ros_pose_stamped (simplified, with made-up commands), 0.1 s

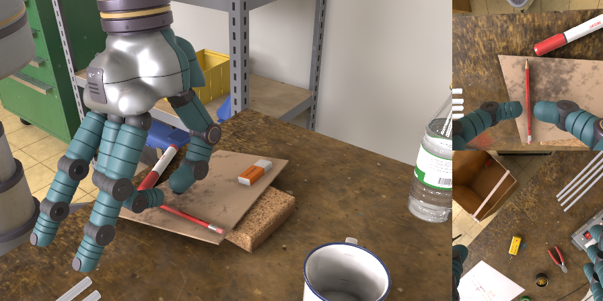R 752 31 372, 0 0 -100, 0 100 0, 202, tips 0 -119 232, 37 116 235, 0 116 235, -37 116 235. L 384 445 49, 15 5 -99, -67 74 -7, 16, tips 0 24 208, 37 -163 208, 0 -20 211, -37 -150 218. Camera 872 496 436, -84 6 -54, 9 100 -3
right_pose: {position: {x: 0.7524, y: 0.0307, z: 0.3720}, orientation: {x: 0.000, y: -1.000, z: 0.001, w: 0.001}}
right_gripper: {position: 0.2017}
right_thumb: {thumb_x: 0.0000, thumb_y: -0.1190, thumb_z: 0.2321}
right_index: {index_x: 0.0368, index_y: 0.1164, index_z: 0.2347}
right_middle: {middle_x: 0.0000, middle_y: 0.1164, middle_z: 0.2347}
right_ring: {ring_x: -0.0368, ring_y: 0.1164, ring_z: 0.2347}
left_pose: {position: {x: 0.3842, y: 0.4451, z: 0.0485}, orientation: {x: -0.362, y: 0.929, z: -0.005, w: 0.081}}
left_gripper: {position: 0.0163}
left_thumb: {thumb_x: 0.0000, thumb_y: 0.0243, thumb_z: 0.2079}
left_index: {index_x: 0.0368, index_y: -0.1629, index_z: 0.2076}
left_middle: {middle_x: 0.0000, middle_y: -0.0203, middle_z: 0.2110}
left_ring: {ring_x: -0.0368, ring_y: -0.1505, ring_z: 0.2182}

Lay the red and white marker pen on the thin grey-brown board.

right_pose: {position: {x: 0.7525, y: 0.0305, z: 0.3719}, orientation: {x: 0.000, y: -1.000, z: 0.000, w: 0.000}}
left_pose: {position: {x: 0.3633, y: 0.4417, z: 0.0627}, orientation: {x: -0.291, y: 0.954, z: 0.009, w: 0.073}}
left_gripper: {position: 0.0281}
left_thumb: {thumb_x: 0.0000, thumb_y: 0.0298, thumb_z: 0.2079}
left_index: {index_x: 0.0369, index_y: -0.1640, index_z: 0.2070}
left_middle: {middle_x: 0.0000, middle_y: -0.0270, middle_z: 0.2103}
left_ring: {ring_x: -0.0369, ring_y: -0.1575, ring_z: 0.2132}
